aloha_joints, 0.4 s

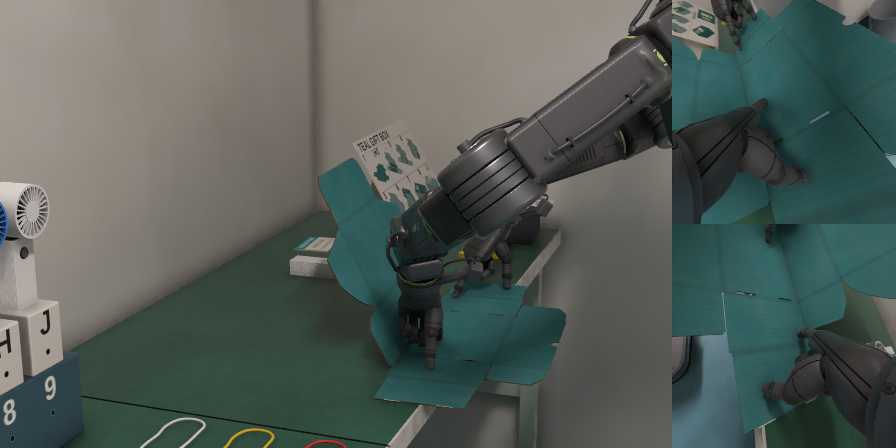R joints 17 51 -47 99 53 -54 -12, 411 -245 810, -18 -18 -97, 67 70 -25, 42, tips 19 19 105, 16 118 84, 4 30 61, -8 28 56, -17 28 52. L joints 51 39 -91 92 64 -47 -20, 420 117 804, -6 27 -96, -23 93 27, 57, tips 16 -9 106, 23 -127 72, 4 -30 61, -7 -28 56, -16 -28 53. Torso joints 830. Base. Camera -2 1523 1369, 36 -90 -24, -93 -37 -1
[0.891, 0.674, -1.584, 1.604, 1.124, -0.823, -0.350, 0.70, 0.016, -0.009, 0.106, 0.023, -0.127, 0.072, 0.004, -0.030, 0.061, -0.007, -0.028, 0.056, -0.016, -0.028, 0.053, 0.293, 0.892, -0.813, 1.725, 0.926, -0.940, -0.214, 0.52, 0.019, 0.019, 0.105, 0.016, 0.118, 0.084, 0.004, 0.030, 0.061, -0.008, 0.028, 0.056, -0.017, 0.028, 0.052, 0.830, 0.000, 0.000, 0.000]

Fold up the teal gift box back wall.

[0.885, 0.678, -1.586, 1.601, 1.123, -0.813, -0.355, 0.51, 0.019, -0.013, 0.104, 0.022, -0.116, 0.086, 0.004, -0.030, 0.061, -0.008, -0.028, 0.056, -0.016, -0.028, 0.053, 0.115, 1.021, -0.772, 2.022, 0.775, -0.890, 0.016, 0.56, 0.019, 0.019, 0.105, 0.025, 0.121, 0.080, 0.004, 0.030, 0.061, -0.008, 0.027, 0.057, -0.016, 0.028, 0.053, 0.830, 0.000, 0.000, 0.000]
